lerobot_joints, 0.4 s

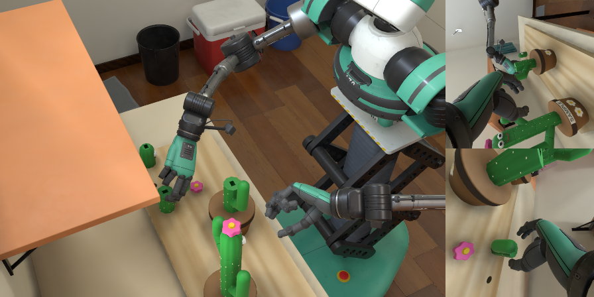R joints 64 21 -56 84 46 -59 -30, 637 -9 112, 47 -17 -87, 34 94 0, 60, tips 15 9 125, 24 85 126, 7 84 126, -9 40 66, -21 39 60. L joints 73 96 -70 125 125 -27 -109, 493 268 218, 83 -5 -55, 8 100 2, 38, tips 15 -20 125, 24 -73 125, 6 -73 125, -10 -40 66, -21 -39 59. Torso joints 240. Base. Camera 883 805 1152, -30 -61 -73, -90 43 0
{"right_j1.pos": 64.5, "right_j2.pos": 21.3, "right_j3.pos": -55.7, "right_j4.pos": 84.1, "right_j5.pos": 46.0, "right_j6.pos": -59.5, "right_j7.pos": -29.7, "right_grip.pos": 62, "right_thumb_x.pos": 15.2, "right_thumb_y.pos": 9.4, "right_thumb_z.pos": 124.6, "right_index_x.pos": 23.6, "right_index_y.pos": 84.7, "right_index_z.pos": 125.6, "right_middle_x.pos": 6.6, "right_middle_y.pos": 84.1, "right_middle_z.pos": 125.6, "right_ring_x.pos": -9.5, "right_ring_y.pos": 40.1, "right_ring_z.pos": 66.1, "right_little_x.pos": -20.9, "right_little_y.pos": 38.9, "right_little_z.pos": 59.6, "left_j1.pos": 72.6, "left_j2.pos": 96.5, "left_j3.pos": -69.8, "left_j4.pos": 125.1, "left_j5.pos": 124.6, "left_j6.pos": -26.9, "left_j7.pos": -109.0, "left_grip.pos": 39, "left_thumb_x.pos": 14.7, "left_thumb_y.pos": -20.1, "left_thumb_z.pos": 124.6, "left_index_x.pos": 23.6, "left_index_y.pos": -72.8, "left_index_z.pos": 125.3, "left_middle_x.pos": 5.8, "left_middle_y.pos": -73.0, "left_middle_z.pos": 125.4, "left_ring_x.pos": -9.8, "left_ring_y.pos": -39.8, "left_ring_z.pos": 66.1, "left_little_x.pos": -21.0, "left_little_y.pos": -39.2, "left_little_z.pos": 59.3, "t1.pos": 240.4, "forward.pos": 0.0, "left.pos": 0.0, "turn_left.pos": 0.0}

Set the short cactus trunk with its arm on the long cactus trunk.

{"right_j1.pos": 63.1, "right_j2.pos": 20.5, "right_j3.pos": -56.2, "right_j4.pos": 80.0, "right_j5.pos": 46.0, "right_j6.pos": -55.7, "right_j7.pos": -32.3, "right_grip.pos": 63, "right_thumb_x.pos": 15.4, "right_thumb_y.pos": 9.2, "right_thumb_z.pos": 124.7, "right_index_x.pos": 22.9, "right_index_y.pos": 84.7, "right_index_z.pos": 125.5, "right_middle_x.pos": 6.2, "right_middle_y.pos": 84.6, "right_middle_z.pos": 125.6, "right_ring_x.pos": -9.5, "right_ring_y.pos": 40.0, "right_ring_z.pos": 66.1, "right_little_x.pos": -21.4, "right_little_y.pos": 38.9, "right_little_z.pos": 59.5, "left_j1.pos": 72.6, "left_j2.pos": 96.5, "left_j3.pos": -69.8, "left_j4.pos": 125.1, "left_j5.pos": 124.6, "left_j6.pos": -26.9, "left_j7.pos": -109.0, "left_grip.pos": 40, "left_thumb_x.pos": 14.4, "left_thumb_y.pos": -20.2, "left_thumb_z.pos": 124.8, "left_index_x.pos": 23.7, "left_index_y.pos": -72.7, "left_index_z.pos": 125.3, "left_middle_x.pos": 5.9, "left_middle_y.pos": -73.0, "left_middle_z.pos": 125.3, "left_ring_x.pos": -9.9, "left_ring_y.pos": -39.9, "left_ring_z.pos": 66.3, "left_little_x.pos": -21.5, "left_little_y.pos": -39.1, "left_little_z.pos": 58.9, "t1.pos": 240.4, "forward.pos": 0.1, "left.pos": 0.2, "turn_left.pos": 0.0}
